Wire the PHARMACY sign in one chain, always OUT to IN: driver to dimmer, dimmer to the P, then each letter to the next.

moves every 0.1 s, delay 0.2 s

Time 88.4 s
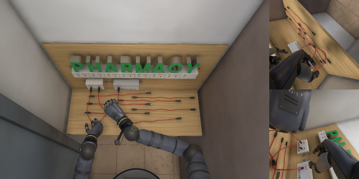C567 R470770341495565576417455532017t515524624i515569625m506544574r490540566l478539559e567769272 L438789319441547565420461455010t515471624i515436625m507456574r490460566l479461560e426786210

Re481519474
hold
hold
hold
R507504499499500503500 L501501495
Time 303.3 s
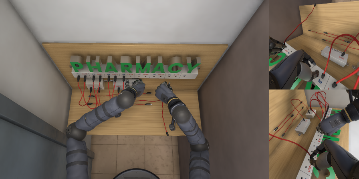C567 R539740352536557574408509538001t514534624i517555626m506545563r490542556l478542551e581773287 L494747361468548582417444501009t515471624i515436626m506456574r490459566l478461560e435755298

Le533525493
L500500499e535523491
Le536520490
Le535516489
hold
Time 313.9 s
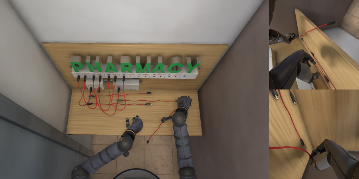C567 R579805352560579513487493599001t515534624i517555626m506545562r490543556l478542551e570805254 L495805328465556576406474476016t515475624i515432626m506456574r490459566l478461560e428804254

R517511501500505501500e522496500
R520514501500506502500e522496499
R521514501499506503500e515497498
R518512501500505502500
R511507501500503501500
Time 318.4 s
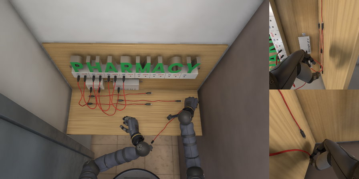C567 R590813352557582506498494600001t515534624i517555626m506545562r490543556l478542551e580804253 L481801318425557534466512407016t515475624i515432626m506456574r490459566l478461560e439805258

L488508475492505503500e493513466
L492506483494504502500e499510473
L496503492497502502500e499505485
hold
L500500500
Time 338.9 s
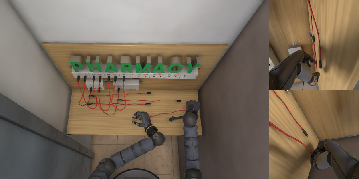C567 R588812345541591500501500600001t514535624i516558625m507545563r490543556l478542551e579805252 L502815334421557523476506403016t515475624i515432626m506456574r490459566l478461560e464800264

hold
L499500499
hold
L500501500t500495500i500505500
L501507501500497500500t500494500i500506500e503496505
L502512502500493500500t500494500i500506500e507492509
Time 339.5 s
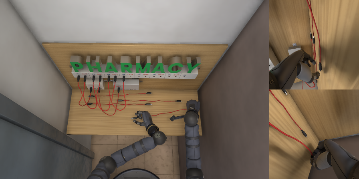C567 R588812346540592500501500600001t514535624i516558625m507545563r490543556l478542551e579804252 L502815334421557523476506403016t515475624i515432626m506456574r490459566l478461560e464799265

L502512502500493500500t500495500i500506500e509492509
L501509502500494500500t500495500i500506500e507494506
Lt500495500i501506500
R500499500 L499502500500499500500t502495500i501507500
Lt502494500i501505500
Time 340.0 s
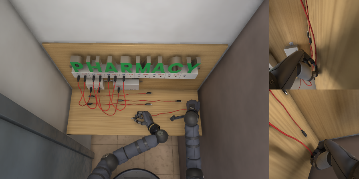C567 R588812346540592500501500600001t514535624i516558625m507545563r490543556l478542551e579805252 L503820335419557515486506401004t513468625i515440626m506456574r490459566l478461560e467796268

L499502500t502495499i501507498
Lt503490497i502511496m500500497r500500498l501500498
Lt503486495i503516494r500500497
Li503516494m500500497l501500497
Lt503486495i503517494m500500497r500500497
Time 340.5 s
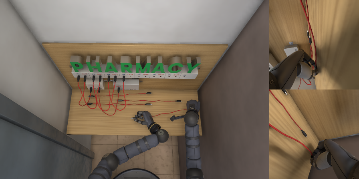C567 R588812346540592500501500600001t514535624i516558625m507545563r490543556l478542551e579804252 L503820335419557515486506401001t513465625i516442627m506456573r490459565l479461559e467796268

Lm500500497r500500497l501500498
Lm500500497l500500498
R499499500 L499500499t503484495i503519493m500500497r500500497l500500498
R496496502499497499500 L499494495t503481493i504522491m500500497l500500498e495498504
R491491504497493498500 L498486489499501501500m500500497r499500497l500499498e489496509
R485484505496490496500 L496482483498506502500t503485495i503515494m500500497l500499498e479495513
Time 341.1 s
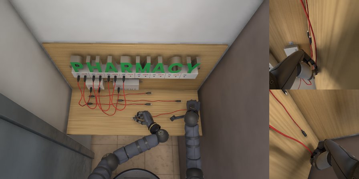C567 R588812346540592500500500600001t514535624i516558625m507545563r490543556l478542551e579804253 L503820335419557515486506401000t514465624i516443626m507456568r491460560l479461555e466796269

R481479506496487494500 L493483478496512504500t502490497i501510496m500500497r500499498l500499498e471495514
R478477507496485493500 L490486477494515505500t503487497i501512496l500499498e469497509
R478476506496485493500 L490490478493516506500t504485495i502514495m500499498r500499499e472500503
R478475505496485493500 L494491480493516506500t504483494i503516494r499499499l500499499
R478475504497484493500 L498489483494516506500t504481493i503518493r499499499
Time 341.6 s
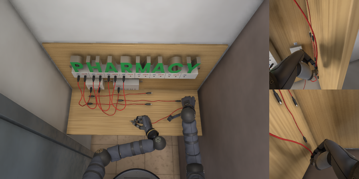C567 R579802349549587504478508597001t514535624i516558625m507545563r490543556l478542551e580799262 L500811325420554526468498405001t513465625i516444626m507456564r490459557l478459552e452794274

R478476503498484493500 L505484488494516505500t503487496i501512496r500499499e489491510
R478476502499484493500 L512481492494516505500t503489497i501510497r500499499e497487514
R479475500500484493500 L521475498495516506500i502511496
R479475498501484493500 L528471503495517506500i502511496
R480475497503484494500 L525467508495517505500
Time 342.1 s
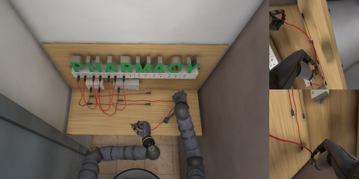C567 R567788351558580516452517586001t514535624i516558625m507545563r490543556l478542551e579793270 L502803319425549545442484420001t514465625i516443626m507455563r490458556l478458551e448790279

R480474497504484495500 L516465512495517504500t502488496i501511496
R479474497505484495500 L506464516495517504500t503486496i502513496
R478473498506485496500 L497464519495517504500t503484495i503515495
R478473499507485497500 L491464521495517504500t503482494i503517494
R479473499507484498500t500508498i502492497 L487463522496517504500t503480493i503519492
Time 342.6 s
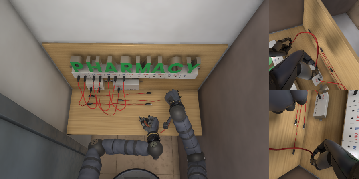C567 R556774351558571539431518570001t514535624i516558625m507545563r490543556l478542551e580789275 L512784325438547563422471445001t514465625i516444626m507455563r490457556l478458551e449779287

R479474499507484498500 L484463523496517504500t503478492i502520491e470468517
R480473500508485499500i501491497 L481463523495518504500e465461517
R481475501508486500500i501493498 L478463524495518505500t505479492e467466511
R484478501507488500500 L478464524495517504500t510482493i494518491e472472506
R488484500505490500500t502508498 L479464525495517504500t509489496i492513494e477475504
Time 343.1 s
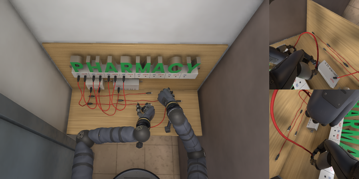C567 R544759351546562564414512549001t513535624i516557625m507545563r490543556l478542551e579785279 L504764338457549576411461475000t509459622i527449625m507455563r490457556l478458551e434763295

R491488500504493500500 L480465526496517504500
L485475530497513503500t513488497i499518492
L490486532498508502500
R500500501 L495495528499504501500t512494499i496511495r500499500
L499500520t514493500i499511496
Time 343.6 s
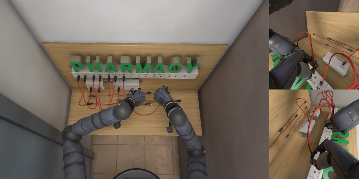C567 R539752352537557574408509539001t513535624i517558625m507545563r490543556l478542551e579783280 L495748353476552582411454503000t503457621i521448625m507455563r490457556l478458551e425752297

L501501510t514494500i500507497
hold
R500500499 L500500499t508488497i501509497
Lt504488497i502510497
hold
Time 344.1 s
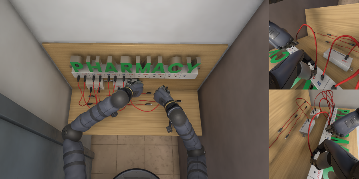C567 R539752352537557574408509539001t513535624i517558625m507545563r490543556l478542551e579783280 L494747361477553582412453505000t509465625i516444626m507455563r490457556l478458551e426751297

hold
hold
hold
hold
Le513513500
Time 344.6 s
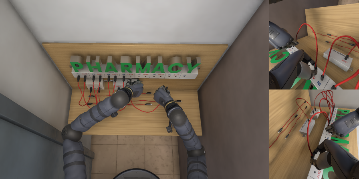C567 R539752352537557574408509539001t513535624i517558625m507545563r490543556l478542551e579783280 L494747361477552582412453505000t509464624i517444626m507455563r490457556l478458551e426751297

Rt503508498 Le526527498
Le540539496
L501502499i502513496e540534494
L501500499500500501500t502486496i502515495e538525494
Lt501484495i502516494e539522493
Lt503486496i501513495e540519491
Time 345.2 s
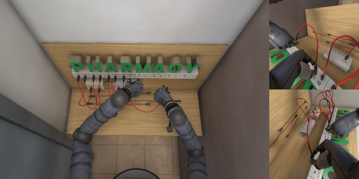C567 R539752352537557574408509539001t514535624i517558626m507545563r490543556l478542551e579783280 L494747361477553582412454505000t509465624i517444626m507455563r490457556l478458551e443765295

Lt504485495i501514494e541515490
Lt506484495i502515494e540511489
Lt506482494i502517493e527506492
Lt507485495i501514494
R500500500500499500500 Lt515493499i499507497
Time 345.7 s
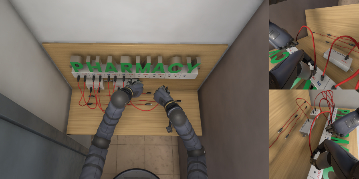C567 R539752352537557574408509539001t514535624i517558626m507545563r490543556l478542551e579783280 L494747361477553582412453506000t502461622i519448625m507455563r490457556l478458551e462773290

Lt517496501i500505498
L500500500
hold
Li501508497
L500500500501499500500t507490498i501509497m500500501
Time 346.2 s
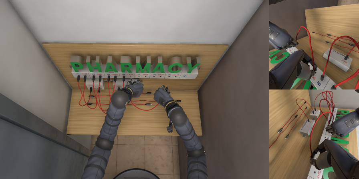C567 R539752352536557574408509538001t514535624i517558626m507545563r490543556l478542551e579783280 L494747361477552582412453505000t505464623i517447626m507455563r490457556l478458551e462773290

L501500499502499499500t504490498i501509497r500501501l501500501e494502500
L501500499504499499500m500500502e490504500
L501501499505498500500t503490498i501509497r500501502l501501502
L500501500504498500500m500501502e490504499
L500500500503499500500r500500502
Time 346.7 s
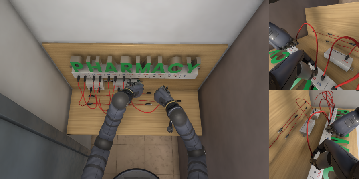C567 R539752352536557574408509538001t514535624i517558626m507545563r490543556l478542551e579783280 L495748361476549584412453502001t510466625i516445626m507455564r490458557l479458552e460775289

Lt503491498m500501502l500500501e492500501
Li501508498
hold
hold
Lr500501501
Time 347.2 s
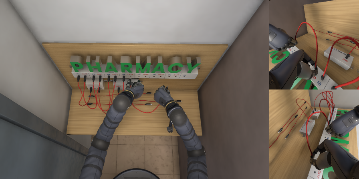C567 R539752352536557574408509538001t514535624i517558626m507545563r490543556l478542551e579783280 L495748361474546585412453499001t510466625i516445627m507456566r490458559l479459553e456775290

hold
L500500501502501500500
L500499502504502500500e491502500
L500500502504502500500e487500501
L500500503503501500500
L500500504502501500500e490498502
